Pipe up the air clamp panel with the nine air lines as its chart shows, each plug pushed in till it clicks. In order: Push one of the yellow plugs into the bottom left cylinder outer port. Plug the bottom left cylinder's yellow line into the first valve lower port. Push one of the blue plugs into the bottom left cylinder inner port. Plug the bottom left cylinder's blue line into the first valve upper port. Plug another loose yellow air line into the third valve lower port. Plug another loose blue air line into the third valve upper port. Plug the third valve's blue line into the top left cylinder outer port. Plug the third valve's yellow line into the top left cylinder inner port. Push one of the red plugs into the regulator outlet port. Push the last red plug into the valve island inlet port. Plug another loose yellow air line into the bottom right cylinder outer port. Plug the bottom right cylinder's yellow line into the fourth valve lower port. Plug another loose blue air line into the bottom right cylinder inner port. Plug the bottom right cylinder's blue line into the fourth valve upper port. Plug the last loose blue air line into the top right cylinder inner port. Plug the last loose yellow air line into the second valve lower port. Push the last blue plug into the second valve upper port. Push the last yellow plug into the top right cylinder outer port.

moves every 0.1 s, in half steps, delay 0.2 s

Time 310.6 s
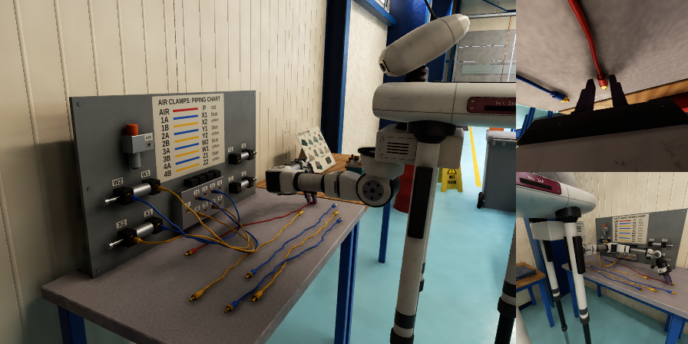C514 R567642669531587539422500563026e519585562

hold
hold
hold
R500500500500500500474
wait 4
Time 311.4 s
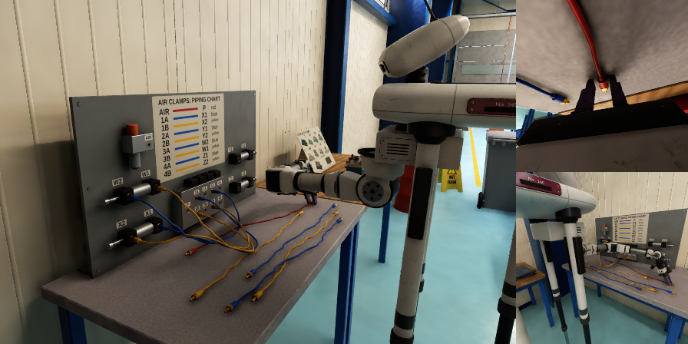C514 R567643669531587539422500563022e519585562

hold
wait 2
R502492502
R506480502
R512458507500498500500
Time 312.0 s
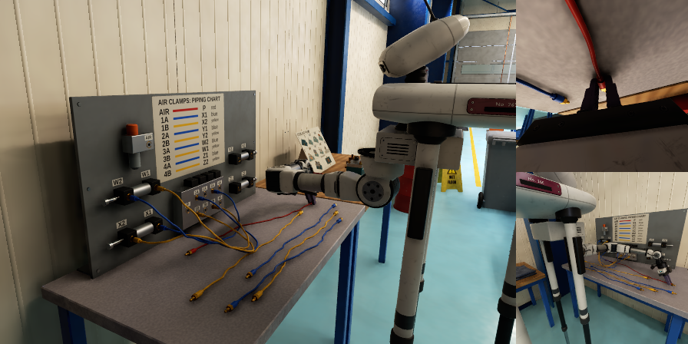C514 R567642669531587539422500563013e519585562

R518440509500496500500
R526418511500496500500e507452512
R534400511500494500500e511442519
R540386512500492500500e519436523
